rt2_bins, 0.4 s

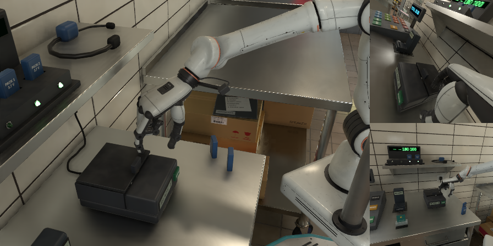R 302 564 1018, -1 18 -98, 0 98 18, 46, tips 21 20 177, 22 113 178, 9 61 105, -14 57 93, -30 55 85. Camera -429 867 1615, 73 -39 -55, -47 -88 0

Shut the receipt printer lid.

0 127 127 131 128 128 128 165 128 126 128 128 131 128 128 128 128 128 128 128 128 128 128
